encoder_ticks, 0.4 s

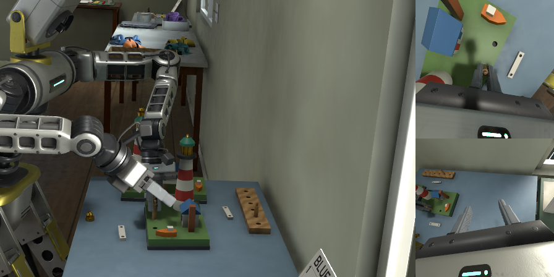R joints 60 94 -61 111 -68 42 -27, 461 -362 254, 62 44 -65, 58 -82 0, 60. L joints 94 23 -118 112 -106 51 32, 374 17 65, 12 -23 -97, -89 -45 0, 10. Torso joints 393. Base. Camera 680 -1564 728, -11 96 -28, 99 13 6
2731,3122,1352,3314,1276,2521,1738,60,3112,2311,705,3327,837,2628,2408,10,393,0,0,2048

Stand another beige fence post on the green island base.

2731,3123,1352,3315,1276,2521,1738,60,3109,2312,702,3329,830,2627,2413,0,393,0,0,2048
